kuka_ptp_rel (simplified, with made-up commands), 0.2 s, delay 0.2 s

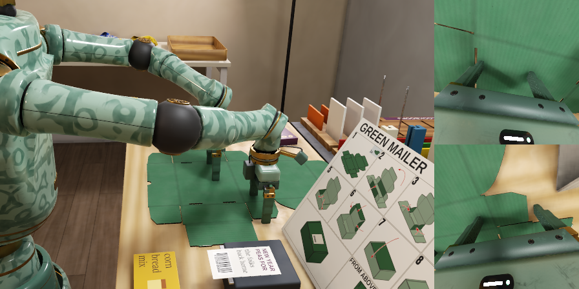R joints 93 16 -98 56 117 -90 71, 628 -136 15, 1 4 -100, -9 -100 -4, 110. L joints 94 16 -100 74 113 -91 81, 563 75 15, 1 0 -100, -9 -100 0, 94. Torso joints 255. Base. Camera 285 -972 542, 24 89 -39, 97 -25 4

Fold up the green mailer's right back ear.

R: PTP_REL {A1 -0.11, A2 -0.96, A3 0.06, A4 -0.78, A5 -0.03, A6 -0.06, A7 0.22}
R: GRIP(110.0)
L: GRIP(94.7)
